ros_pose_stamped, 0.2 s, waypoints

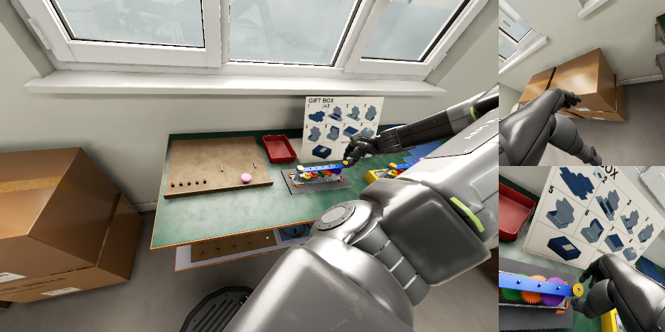R 138 -732 105, 0 1 -100, 60 -80 -1, 17, tips 15 25 124, 15 70 126, 7 43 74, -10 41 65, -22 40 58. L 450 241 248, 0 0 -100, -100 0 0, 96, tips 15 12 123, 21 -106 124, 4 -106 125, -13 -107 122, -28 -104 102. Base. Head -46 41. Camera 120 -61 559, 42 -54 -73, -71 -70 10
right_pose: {position: {x: 0.1376, y: -0.7315, z: 0.1053}, orientation: {x: -0.949, y: -0.316, z: 0.000, w: 0.004}}
right_gripper: {position: 0.0167}
right_thumb: {thumb_x: 0.0150, thumb_y: 0.0249, thumb_z: 0.1241}
right_index: {index_x: 0.0149, index_y: 0.0697, index_z: 0.1256}
right_middle: {middle_x: 0.0066, middle_y: 0.0434, middle_z: 0.0737}
right_ring: {ring_x: -0.0102, ring_y: 0.0411, ring_z: 0.0646}
right_little: {little_x: -0.0220, little_y: 0.0396, little_z: 0.0578}
left_pose: {position: {x: 0.4499, y: 0.2412, z: 0.2484}, orientation: {x: 0.707, y: -0.707, z: 0.000, w: 0.000}}
left_gripper: {position: 0.0960}
left_thumb: {thumb_x: 0.0150, thumb_y: 0.0120, thumb_z: 0.1231}
left_index: {index_x: 0.0211, index_y: -0.1057, index_z: 0.1242}
left_middle: {middle_x: 0.0040, middle_y: -0.1062, middle_z: 0.1253}
left_ring: {ring_x: -0.0126, ring_y: -0.1069, ring_z: 0.1215}
left_little: {little_x: -0.0282, little_y: -0.1044, little_z: 0.1022}
base: {forward: 0.0000, left: 0.0000, turn_left: 0.000}
head: {pan: -0.798, tilt: 0.721}

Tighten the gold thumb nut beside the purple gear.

right_pose: {position: {x: 0.1382, y: -0.7323, z: 0.1053}, orientation: {x: -0.707, y: -0.707, z: 0.000, w: 0.001}}
right_thumb: {thumb_x: 0.0153, thumb_y: 0.0260, thumb_z: 0.1242}
right_index: {index_x: 0.0148, index_y: 0.0687, index_z: 0.1256}
right_middle: {middle_x: 0.0065, middle_y: 0.0436, middle_z: 0.0740}
right_ring: {ring_x: -0.0102, ring_y: 0.0401, ring_z: 0.0657}
right_little: {little_x: -0.0215, little_y: 0.0386, little_z: 0.0599}
left_pose: {position: {x: 0.4498, y: 0.2412, z: 0.2485}, orientation: {x: 0.707, y: -0.707, z: 0.000, w: 0.000}}
base: {forward: 0.0004, left: 0.0001, turn_left: 0.001}
